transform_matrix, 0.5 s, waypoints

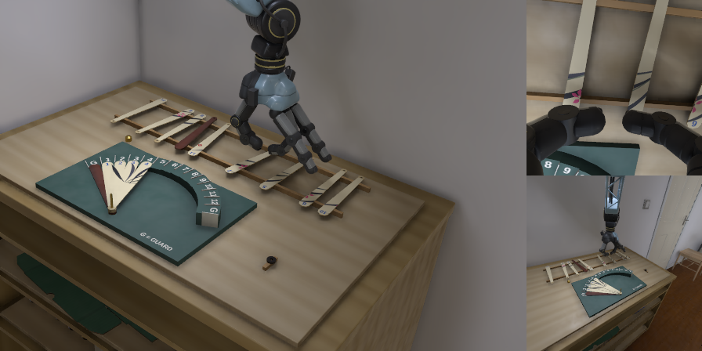R 831 -157 860, -2 -4 -100, 10 -99 4, 15, tips 0 -21 158, 30 124 157, 0 18 160, -30 124 157. Camera -65 -796 1472, 69 49 -52, 61 -79 7
matrix: 0.995 0.101 -0.016 0.831 0.101 -0.994 -0.044 -0.157 -0.020 0.042 -0.999 0.860; gripper: 0.015; thumb: 0.000 -0.021 0.158; index: 0.030 0.124 0.157; middle: 0.000 0.018 0.160; ring: -0.030 0.124 0.157

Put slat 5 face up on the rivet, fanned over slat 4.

matrix: 1.000 0.002 -0.010 0.914 0.001 -0.999 -0.036 -0.198 -0.010 0.036 -0.999 0.836; thumb: 0.000 -0.020 0.158; middle: 0.000 0.018 0.159
